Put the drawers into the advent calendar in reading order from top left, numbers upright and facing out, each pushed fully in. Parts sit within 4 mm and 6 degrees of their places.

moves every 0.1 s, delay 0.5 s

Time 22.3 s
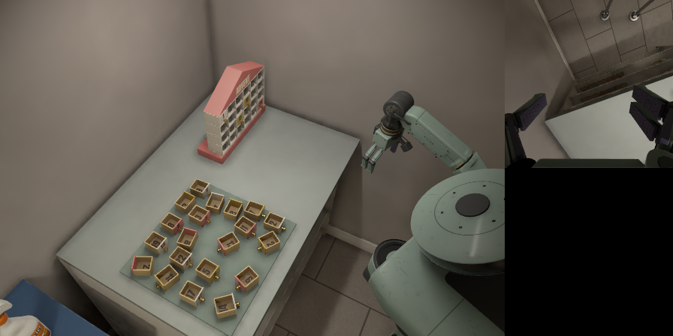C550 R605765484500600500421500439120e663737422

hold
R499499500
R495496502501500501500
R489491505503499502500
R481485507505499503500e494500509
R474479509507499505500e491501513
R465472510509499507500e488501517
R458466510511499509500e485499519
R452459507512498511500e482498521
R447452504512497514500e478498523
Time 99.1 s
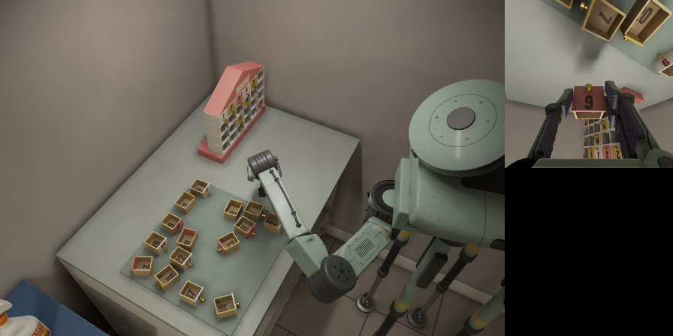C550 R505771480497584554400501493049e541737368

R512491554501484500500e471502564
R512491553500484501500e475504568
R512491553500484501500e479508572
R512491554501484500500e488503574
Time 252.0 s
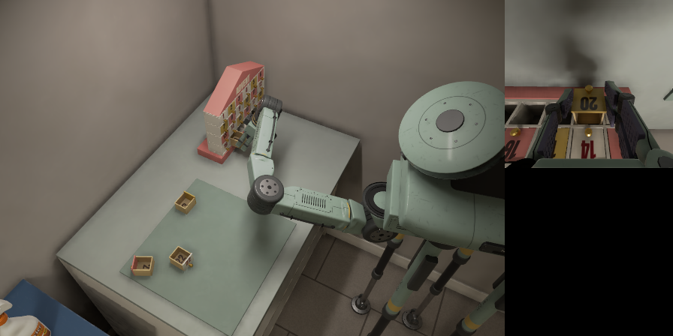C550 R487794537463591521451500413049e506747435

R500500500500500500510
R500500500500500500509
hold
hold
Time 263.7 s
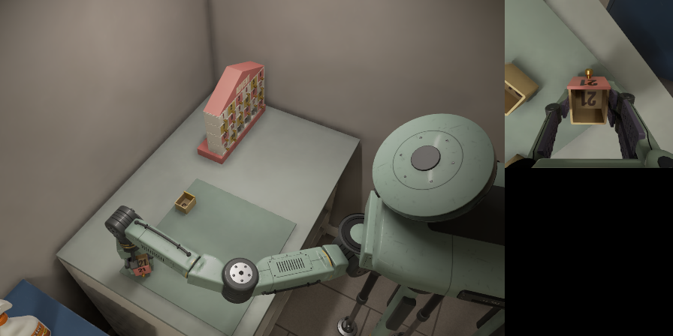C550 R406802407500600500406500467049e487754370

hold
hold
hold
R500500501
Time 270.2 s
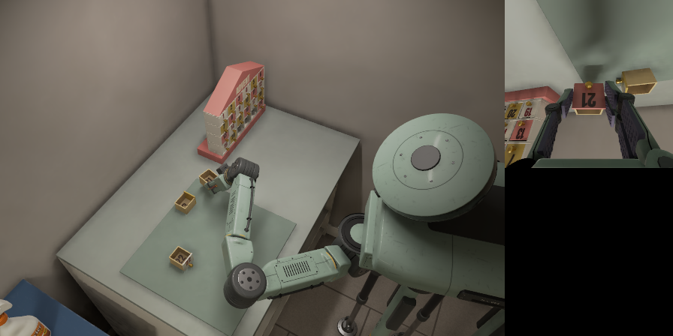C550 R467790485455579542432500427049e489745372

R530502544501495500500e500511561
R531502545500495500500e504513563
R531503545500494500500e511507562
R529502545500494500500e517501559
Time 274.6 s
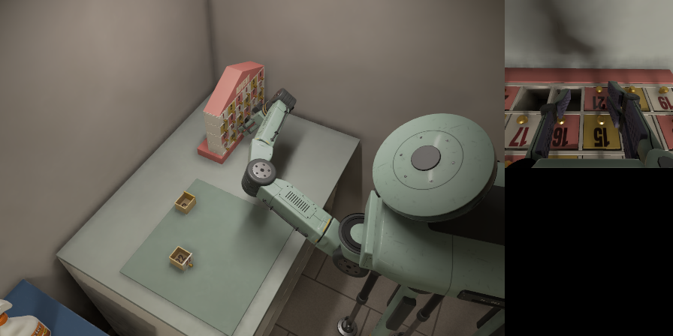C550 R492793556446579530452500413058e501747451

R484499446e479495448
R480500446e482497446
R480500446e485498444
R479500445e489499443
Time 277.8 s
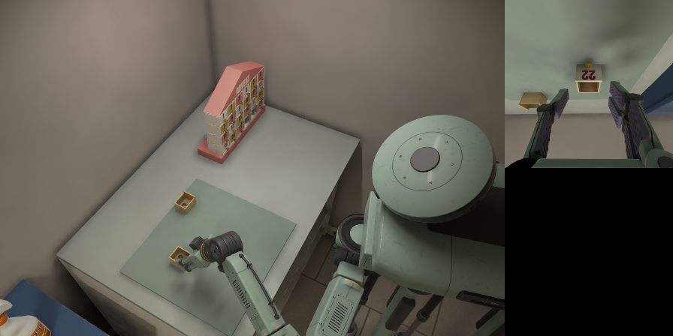C550 R447789408448579532447500415064e530767318

R498530502e501514500
R499517501
hold
R500501500
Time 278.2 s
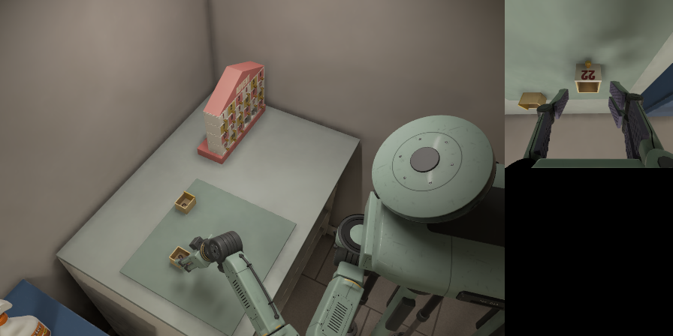C550 R446793408448579532447500415064e530770318

hold
R500500500500500500476
hold
hold
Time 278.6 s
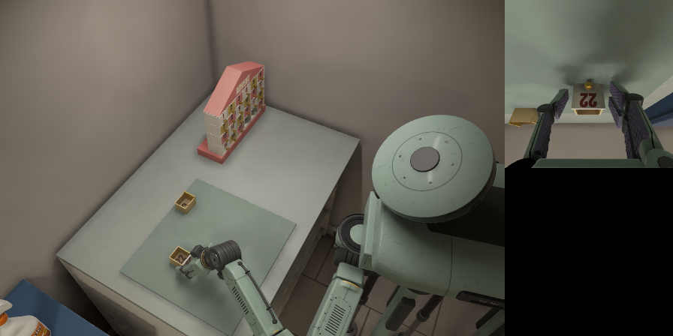C550 R445803408448579532447500415064e530774318

hold
hold
hold
hold
hold
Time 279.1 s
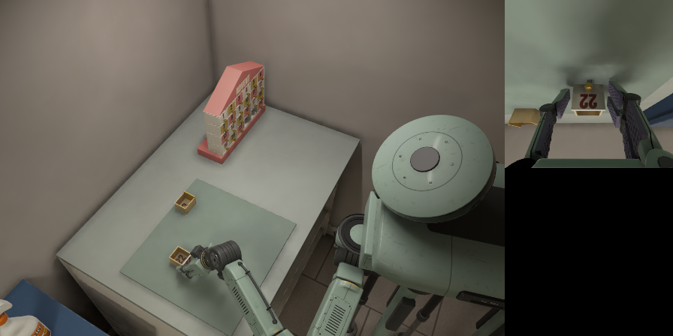C550 R445803408448579532447500415052e530774318

R500498500
R500486500
R501473502
R505463512e491475505
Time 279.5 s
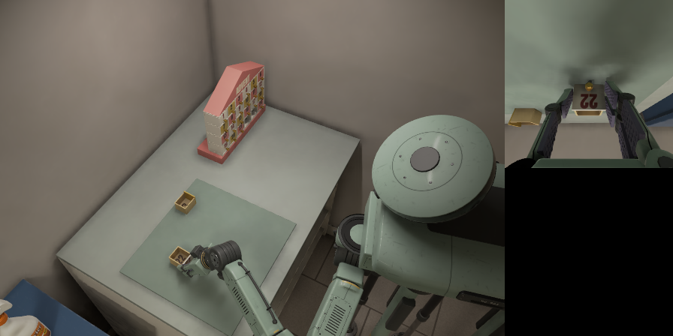C550 R445803408448579532447500415049e530774318

R510462523
R516476536
R521490545e475482517
R523500550501499500500e473481520
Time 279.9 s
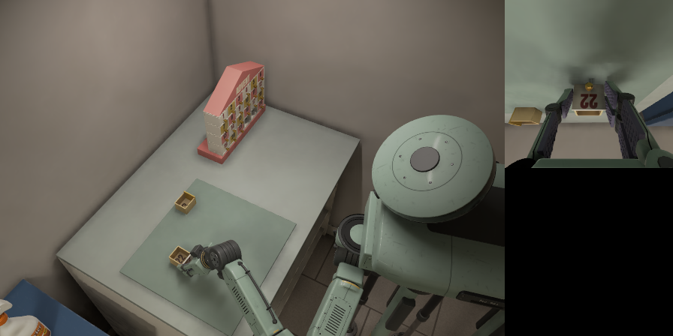C550 R445799408448579532447500415049e530771318

R523503550
R524503550
R523503550e468483534
R523502550500500500500e468480539
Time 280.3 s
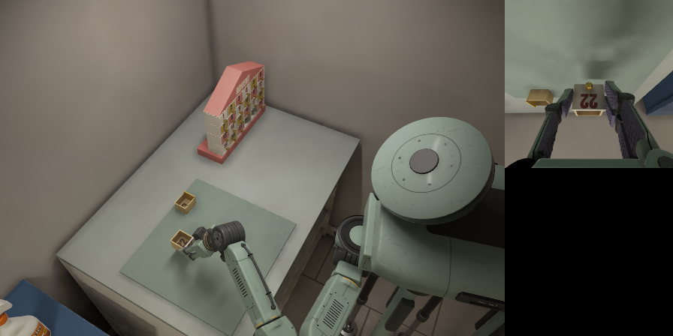C550 R451787420448579532447500415049e521761324

R524502551e468482543
R524502551e470483547
R523502549e473484550
R523502549500499500500e475485553
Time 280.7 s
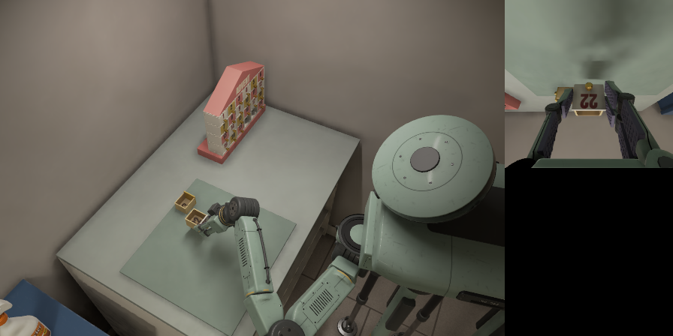C550 R461788441447579532448500414049e509754336

R523502549e478488556
R523503550e483487558
R523502550e487489558
R523502549501500500500e487503559
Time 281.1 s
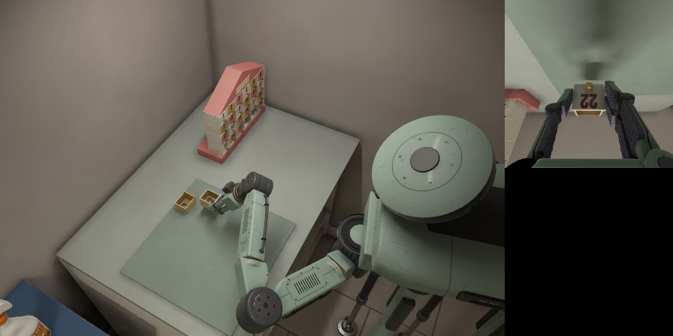C550 R469789460447579531449500414049e499748350

R523502549e488513561
R523503550
R523502550
R523502549500500500500e507498558
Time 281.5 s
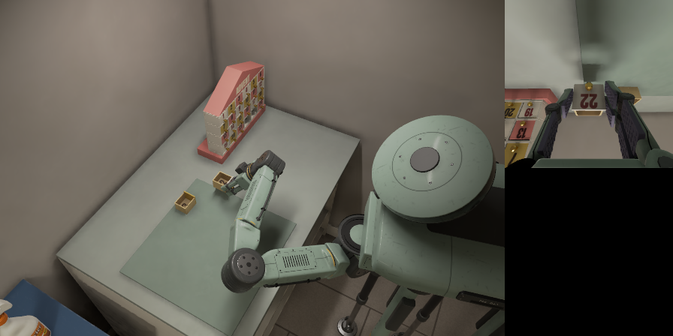C550 R480790483447579530450499414049e488740381

R523502549e511497556
R523502550501500500500e514499555
R524502550e516502553
R524502550501500500500e520503552
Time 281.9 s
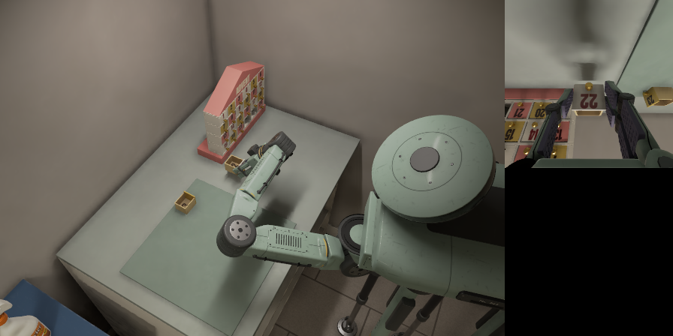C550 R489791502447579531450500413049e485744400

R522502550e522505549
R519501550e524507547
R514501549501500500500e526506544
R504502541e521506532
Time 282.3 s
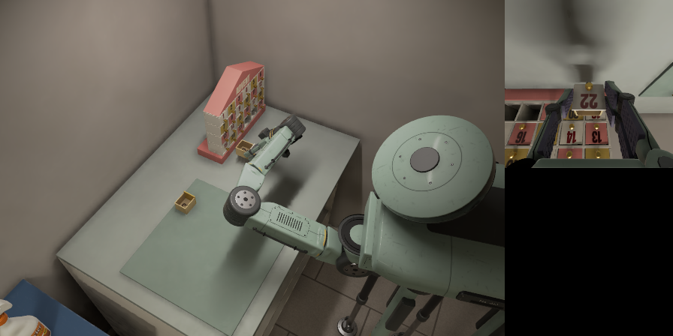C550 R499792523447579530451500413049e489743424

R495501532e515506522
R493500518
hold
hold
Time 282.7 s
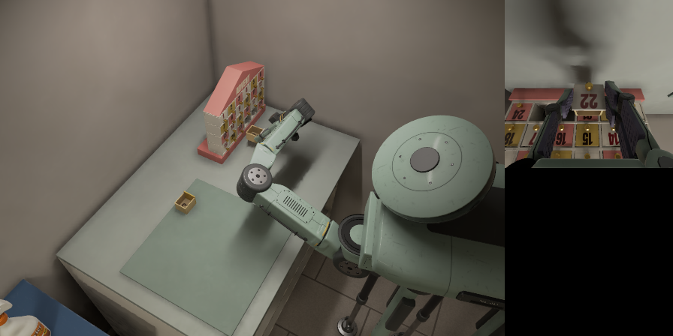C550 R510793547447579529451499413049e502746451

hold
hold
hold
R494500503
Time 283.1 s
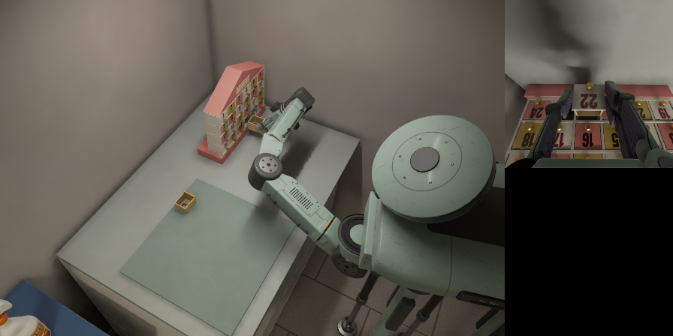C550 R509793558447579529452500413049e506747457

R488500507500499500500
R483501509
R482501510
R481501510
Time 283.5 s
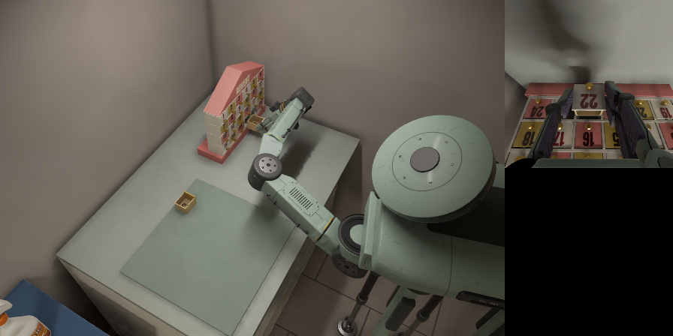C550 R509793558447579530451500413049e506747456

R483501510
R489501506e502499502
hold
hold
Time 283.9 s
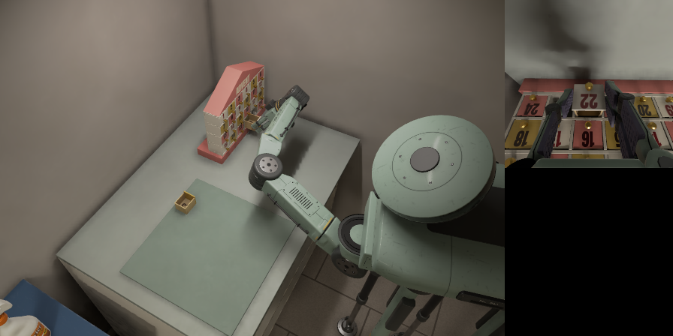C550 R502793561447579529452500412049e507749458

hold
R499500500499500500510
R499500500499500500509
hold
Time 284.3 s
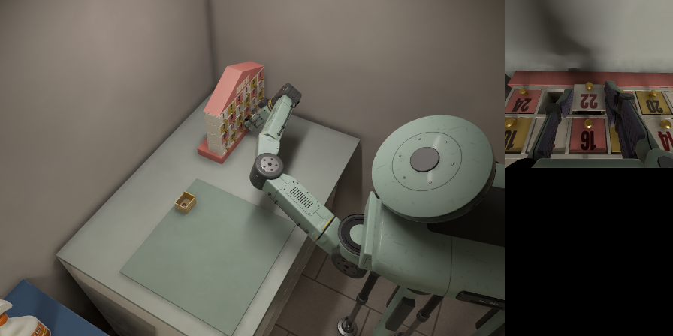C550 R498794564446579530452500412049e507750459

hold
R503500499
R513500493
R523500488
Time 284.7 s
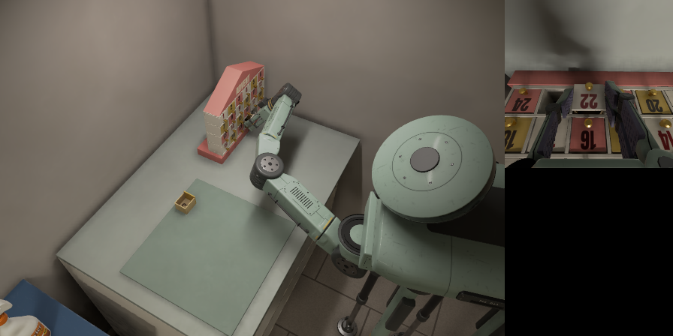C550 R497794564446579529452500412053e508749459

R521499497500501500500
R512499510
R497500516
R485501514e507501508
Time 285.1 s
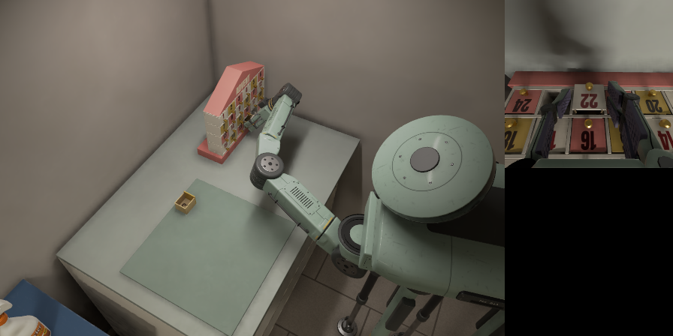C550 R499794564446579529452500412058e508749459

R481500511
R485499509
R491500505
hold
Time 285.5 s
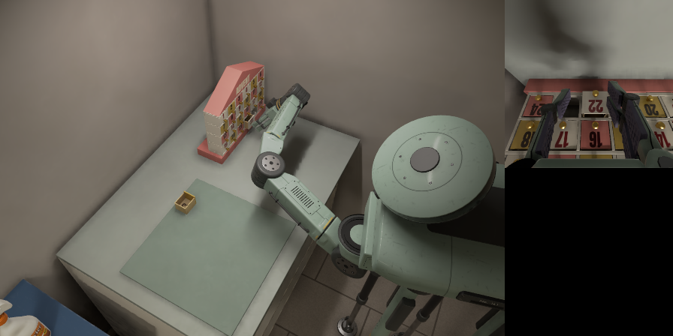C550 R505793565447579529451499413058e510750461

hold
R508496492501499500506
R517492483501498500500
R515488469500493500500e491487486
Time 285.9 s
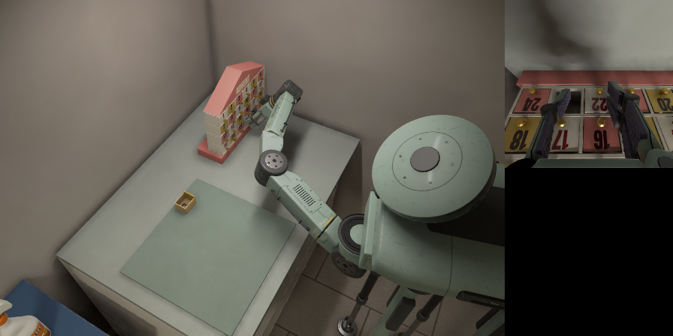C550 R499794569447580529451500413058e511750463

R503486458499487499500e489484482
R489487453499483498500e486486478
R480489454499482497500e486490479
R477491454498482497500e486492477
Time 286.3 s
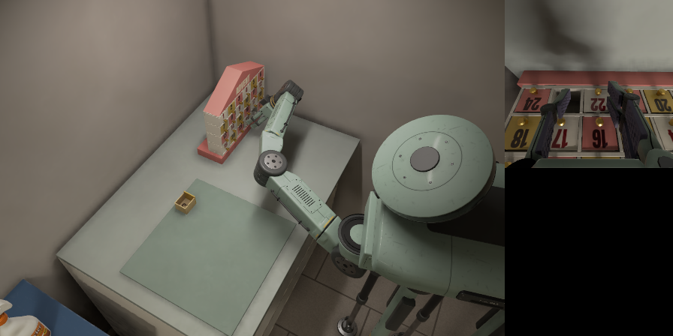C550 R502792565447579529452501412063e510749461

R476492452498481496500e485494475
R476495453499481496500e485496475
R475496452499481496500e484497472
R476498453499482495500e485498472
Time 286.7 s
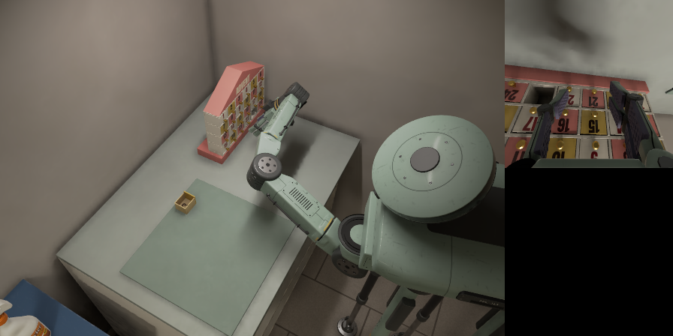C550 R499787547443580518472501404064e504744452

R476499452499481495500e486499470
R476500454500481495500e487501470
R475501455500482495500e488500469
R474503455500482495500e492490467
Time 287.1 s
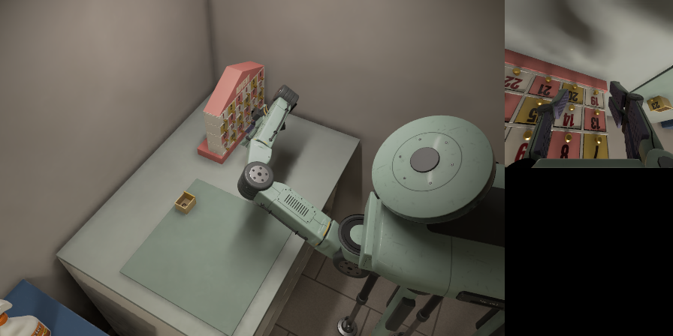C550 R489784528445584502498501400064e497742440

R475504458501482496500e494489468
R473504459501481496500e494496470
R472505461501481496500
R472506465501481497500
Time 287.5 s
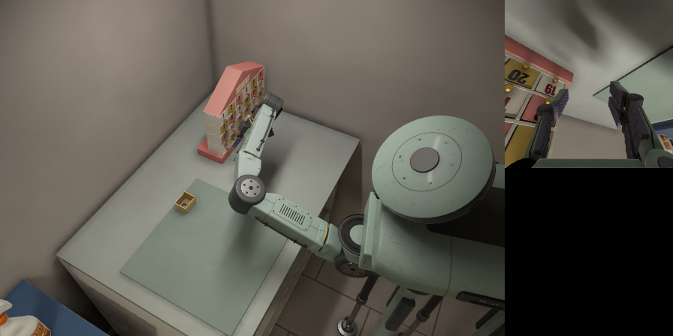C550 R479784508453587489524501403064e491742427

R471505469501481499500
R469506473500482500500
R468506479499482500500e499502497
R467505488498482502500
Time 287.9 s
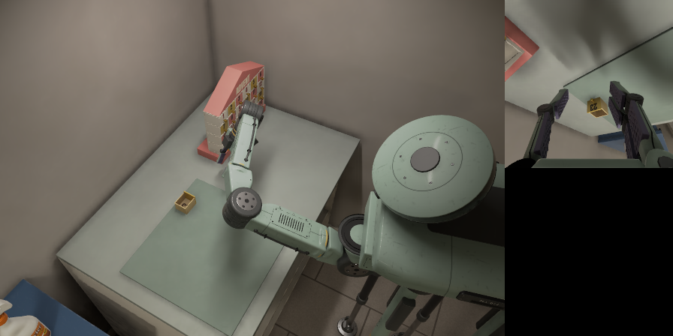C550 R468786491463590479549500413064e488740414

R466503495497483503500
R470503500496486503500
R476502502496489503500
R487501503
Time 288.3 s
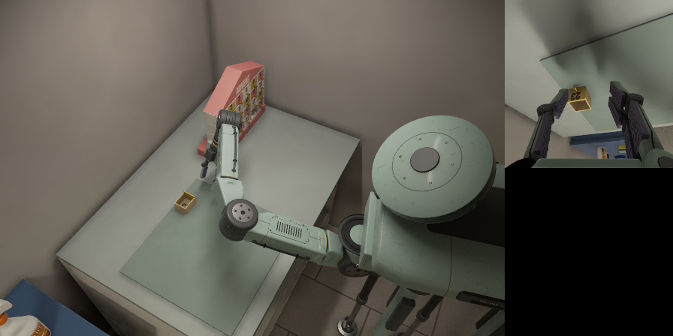C550 R456788481470591472568500427064e486742409

R496500502499498502500
hold
hold
R499514499500501500500e500497498
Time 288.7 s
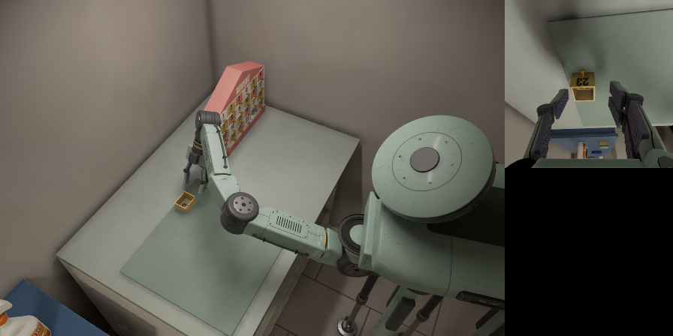C550 R443790479475589461584499445064e487744416

R498528497e499500495
R497534496e496508495
R498531497e495512496
R499518499
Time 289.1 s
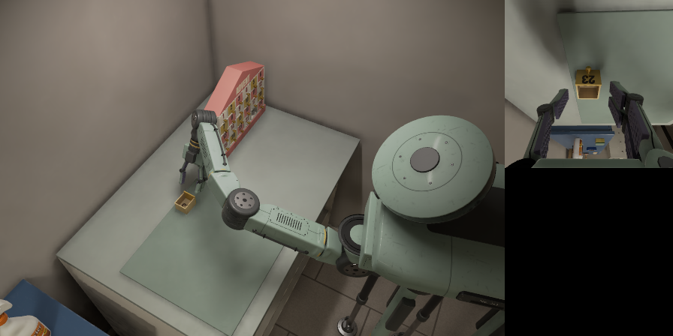C550 R441790479475588459586500448064e488745420

hold
R500500500
R500500500
R500500500500500500476
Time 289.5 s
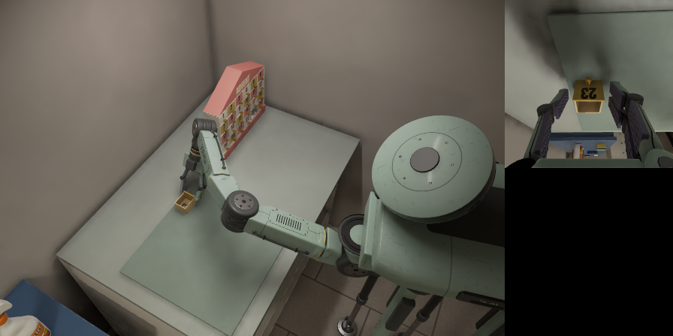C550 R440801478475588459585500448064e487746419

hold
hold
hold
hold
hold
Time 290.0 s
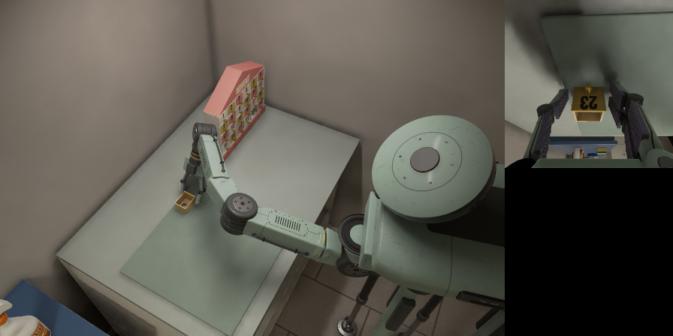C550 R440804478475588459585500448064e486748418

hold
hold
R500498500
R500486500
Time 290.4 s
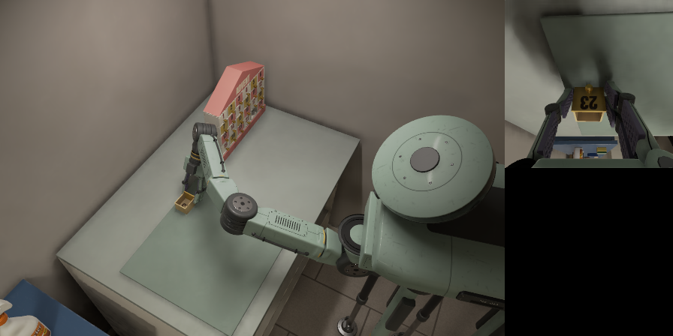C550 R440803478475588459585500448049e486748418

R501472500
R506459499502503499500
R512456499504506497500e506475486
R521466498507510495500
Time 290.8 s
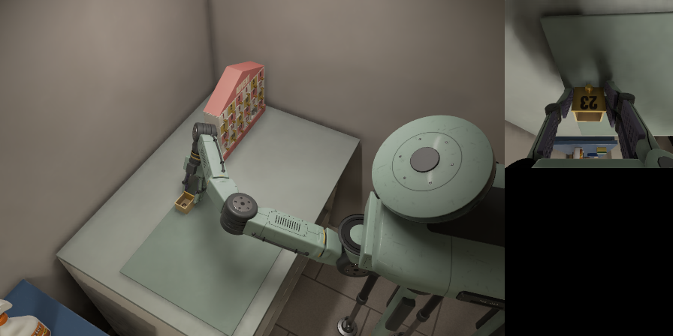C550 R440803478475588459585500448049e486748418

R529481499508513494500
R535492503506515494500
R540496510504517495500
R543500519501518497500e502496498
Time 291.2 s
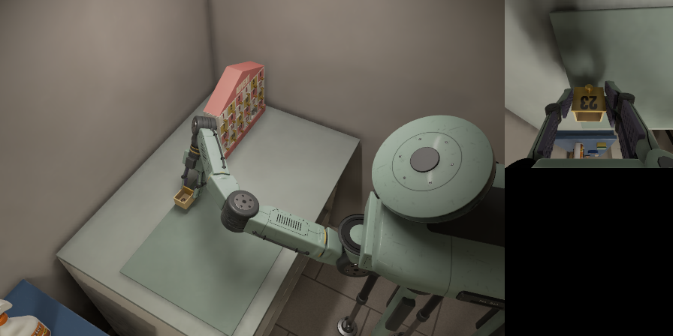C550 R441793478475588460584500446049e487743417

R544503526499519499500e503495510
R542506532498518502500e503498521
R540507536498518503500e504499527
R538507540498518504500e506500533
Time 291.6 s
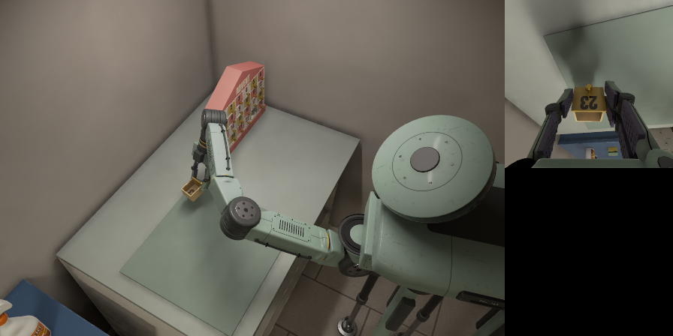C550 R454783478475594476571501430049e488737405

R536507542498518504500e508500536
R534507543499518504500e509502537
R532507545499518504500e511502537
R531507546500518504500e513503537
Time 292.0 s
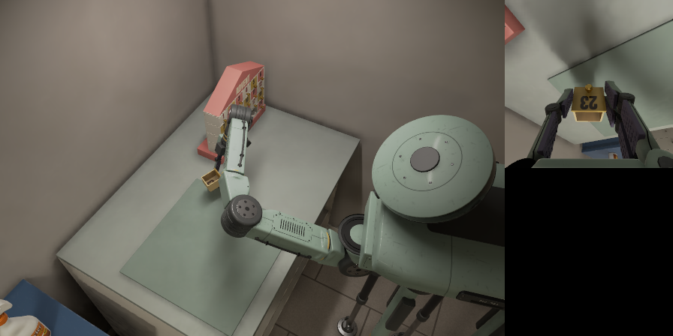C550 R470784488469593481552500415049e489735409

R531507547500518504500e515504538
R529507548500518503500e515506535
R527506548501518502500e516506533
R526506548501519502500e517507531
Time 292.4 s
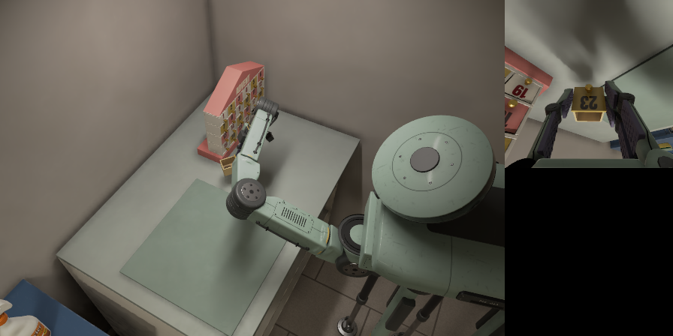C550 R486787505460591488528500404049e492736424

R527505550501519501500e519507531
R525505549501519501500
R524504550501519500500
R521504550501519500500
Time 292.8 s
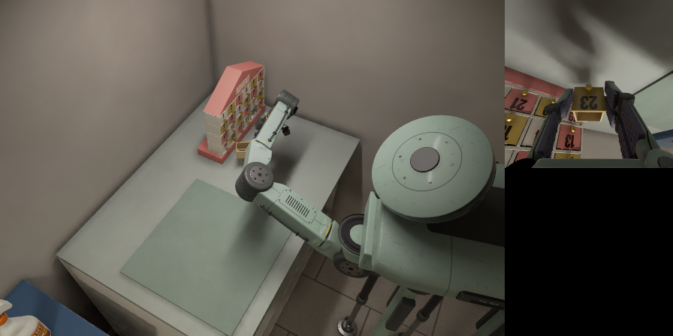C550 R500790527453588499499499400049e501738444

R516503550501517499500e523510527
R505502542501512500500e521509522
R495501532501507500500e517508517
R493501519
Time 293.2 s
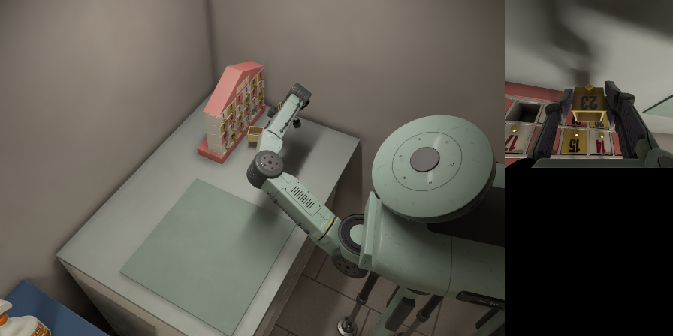C550 R510792545453588511475499403049e507740454

hold
hold
hold
hold
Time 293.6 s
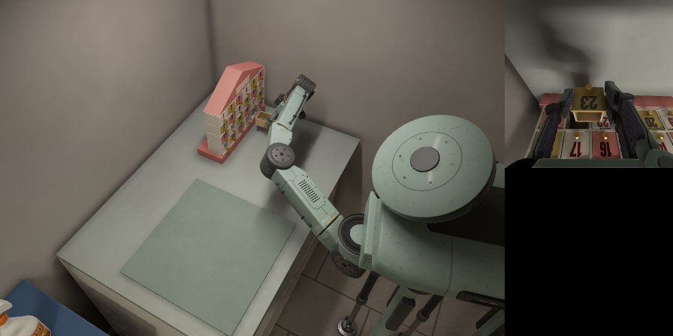C550 R517793566457588521454499411049e517745466

R500500500
R497500502
R491500505
R485500508501500500500
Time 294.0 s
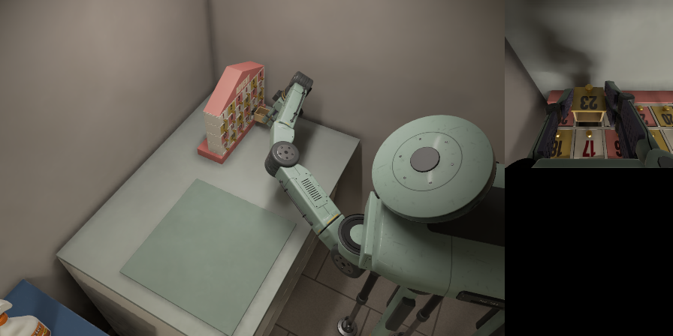C550 R516794570458588523451500413049e520747469

R482501509
R481501510
R481501511
R485501508
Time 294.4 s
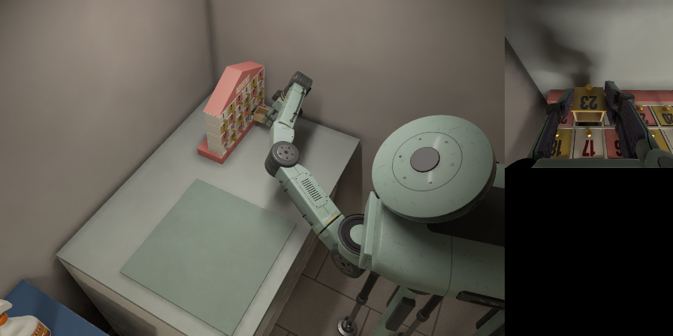C550 R515793571458588523451500413049e520747469

hold
hold
hold
R500499500500500500510
